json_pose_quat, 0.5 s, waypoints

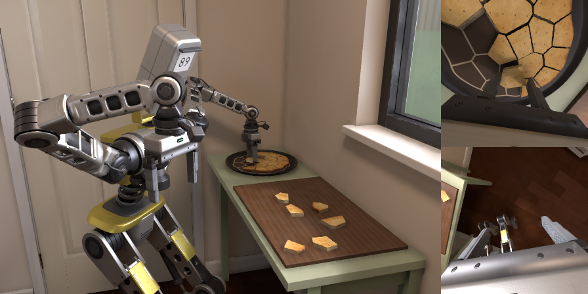R 357 -345 317, 0 0 -100, -13 -99 0, 110. L 118 603 47, 6 -6 -100, 73 -68 8, 53. Base. Camera 815 -973 650, -46 84 -31, 88 47 -2
{"right": {"position": [0.357, -0.345, 0.317], "rotation": [0.002, -0.998, 0.063, 0.001], "gripper": 0.110}, "left": {"position": [0.118, 0.603, 0.047], "rotation": [0.039, 0.916, 0.398, 0.017], "gripper": 0.053}, "base": [0.000, 0.000, 0.000]}

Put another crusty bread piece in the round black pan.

{"right": {"position": [0.358, -0.345, 0.317]}, "left": {"position": [0.112, 0.609, 0.046], "rotation": [0.036, 0.909, 0.416, 0.017], "gripper": 0.051}}
